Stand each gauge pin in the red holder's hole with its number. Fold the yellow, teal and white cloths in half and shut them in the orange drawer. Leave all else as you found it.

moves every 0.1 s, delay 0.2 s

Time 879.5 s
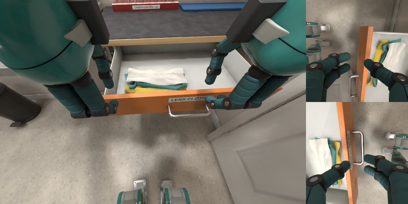C556 R528539285499598521507521402024t500479646i512520647m488521647e603480284 L478539282499598521494479598024t500521645i512480646m488480646e405477281 E496556

R499523498505500501500
R499527497506499501500
R499528496508499500500
R500524496510500500500
R500519496511500501500
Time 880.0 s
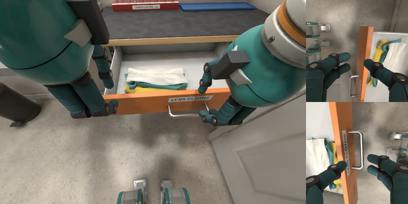C556 R527549284498596528507528404038t500472646i512527647m488527647e602488282 L478539282499598521494479598024t500521645i512480646m488480646e405477281 E496556

R499516496511500501500
R499514496511500501500
R500513497511500501500
R499512497511500501500
R500511497512500501500
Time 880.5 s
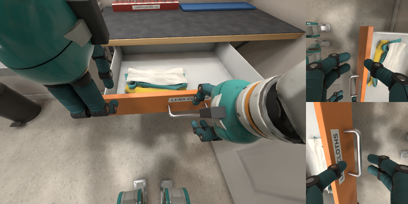C556 R527560283497588547507547412038t500472646i512527647m488527647e600499278 L478539282499598521494479598024t500521645i512480646m488480646e405477281 E496556

R499510498512500501500
R500509499511500501500
R500509500511500501500
R500508500511500501500
R499507501511499501500
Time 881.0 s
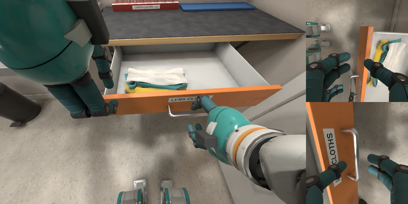C556 R527566282495576564505565424038t500472646i512527647m488527647e598508273 L478539282499598521494479598024t500521645i512480646m488480646e405477281 E496556

R499508503511499500500
R500509505511500500500
R499509506510500501500
R499508507508500501500
R500505506505500501500
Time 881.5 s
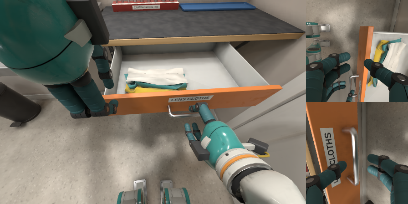C556 R526570284494561579505579439038t500472646i512527647m488527647e595514270 L478539282499598521494479598024t500521645i512480646m488480646e405477281 E496556

R500503503503500500500
hold
hold
hold
Rt500506500i500495500m500495500
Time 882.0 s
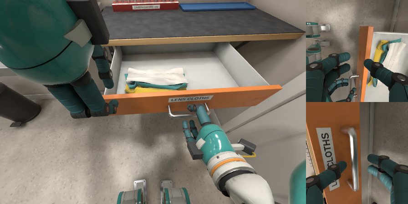C556 R526572286494553584504585447038t500472646i512527647m488527647e593516269 L478539282499598521494479598024t500521645i512480646m488480646e405477281 E496556

R500499500
R500498500t500506500i500495500m500495500
R500498500t500506500i500495500m500495500
Rt500506500i500495500m500495500
R500499500t500506500i500495500m500495500
Rt500506500i500495500m500495500
